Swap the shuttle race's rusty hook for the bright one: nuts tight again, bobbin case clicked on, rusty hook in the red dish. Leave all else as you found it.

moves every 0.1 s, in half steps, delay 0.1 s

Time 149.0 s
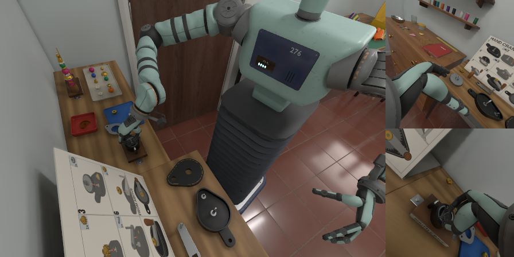C549 R455642352498600500413499450000t515531590i516545592m505537554e466587437 L586613286412545512504481598081t513510603i518411604m503411605e692562317

hold
Rt501503498m500501500
R500496503t500501499i500499499
Rt500499500i500501500m500499500
R501494502t500499500m500499500
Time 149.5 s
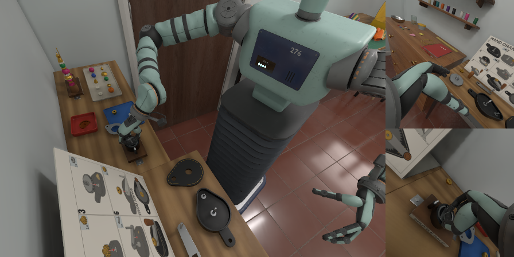C549 R455642352498600500413498450000t515531590i516545592m505537554e466587437 L586613286412545512504481598081t513510603i518411604m503411605e692562317

Rt500498500i500502500
R501494502t500498500i500502500
R500488503500500497500t500495500i500505500
R500482503t500496500i499506500m500500504
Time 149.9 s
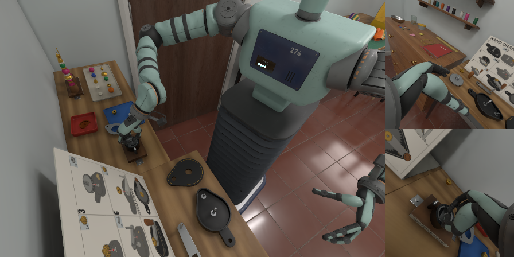C549 R456641352498600500413499450000t515529590i516547592m505536554e466587437 L586613286412545512504481598081t513510603i518411604m503411605e692562317

R501478502499500498500t500498500m500500505
R501474502m500500505
R501482502m500500504
Rm500500503
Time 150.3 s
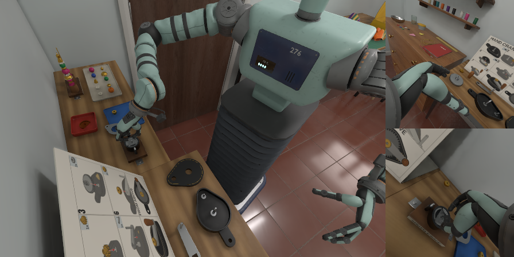C549 R456637352500600500413500450006t515526590i515553592m505536559e465584437 L586613286412545512504481598081t513510603i518411604m503411605e692562317

hold
hold
Rt500499501i499501501m500500501
Rt500495506i499509508m499501510
Rt500482514i501522514m499512530
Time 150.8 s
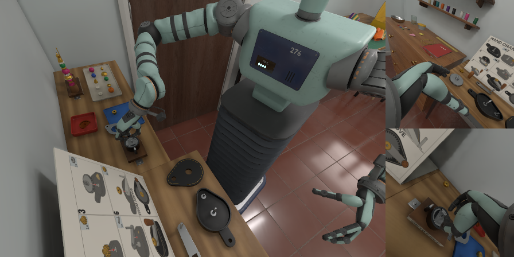C549 R456636352500600500413500450008t514525592i514555594m505536564e465584437 L586613286412545512504481598081t513510603i518411604m503411605e692562317

Rt501472513i502531511m499531540
Rt500473508i505526504m500550533
Rt498480501i502515499m501539516
Rt498489498i504506498m501525502
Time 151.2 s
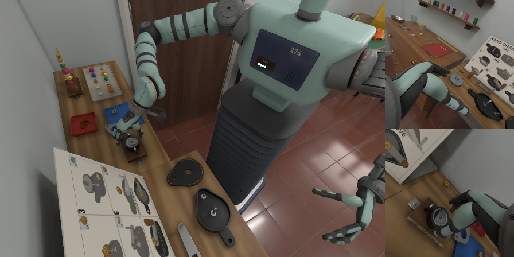C549 R456636352500600500413500450068t515497605i517586605m504571605e465584437 L586613286412545512504481598081t513510603i518411604m503411605e692562317

Rm501512499
hold
hold
Ri500503499
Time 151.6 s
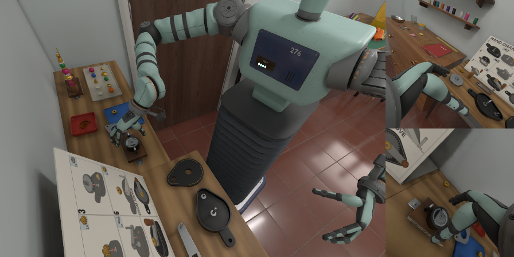C549 R456636352500600500413500450080t513490603i520586605m505589605e465584437 L586613286412545512504481598081t513510603i518411604m503411605e692562317

hold
hold
hold
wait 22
R500486503t500508501i500497501m500496500
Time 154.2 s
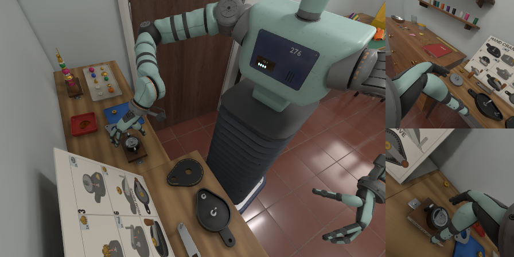C549 R456636352500600500413500450080t513490603i520588605m505590605e465584437 L586613286412545512504481598081t513510603i518411604m503411605e692562317

R498478504500498500500t500510501i500495501m500491500
R488484514500488500500m500495500
R476494527500476500500i500497500m500495500e496476544
R461498541499464498500i500501499m500496500
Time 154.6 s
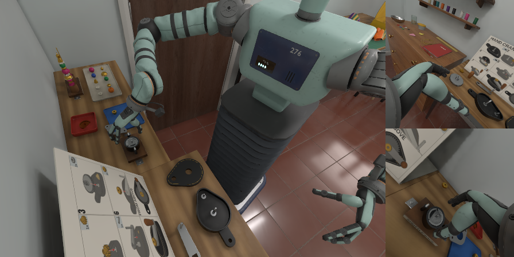C549 R453634354499600500418500442069t513500604i519580607m505583605e464580442 L586613286412545512504481598081t513510603i518411604m503411605e692562317

R451498554499456498500i501502498
R443498563500454500500
R440500566500454500500
R442504559500454500500i500499499
